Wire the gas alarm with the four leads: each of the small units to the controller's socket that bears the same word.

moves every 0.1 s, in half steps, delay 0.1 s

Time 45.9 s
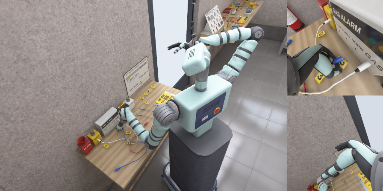C543 R534646514408523468471516594081t513490603i518589604m503590605e654630505 L425786474492588546556466575005t515474590i515451592m505462554e488759417

L494496506502498499500
L485494511503496501500
L479494513501494502500
L478496516501492502500
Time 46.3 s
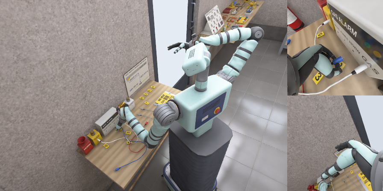C543 R534646514408523468471516594081t513490603i518589604m503590605e654630505 L422786476490588546554466577005t515474590i515451592m505462554e486759420

L480496515501492502500e495494529
L483496512e498496528
L487496511
L490496507
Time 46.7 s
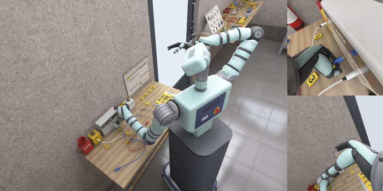C543 R534646515408523468471516594081t513490603i518589604m503590605e654630505 L418786479488588546552466579005t515474590i515451592m505462554e485758424

L493496504
L496498501
Lt501496499
Lt501495498i501505497
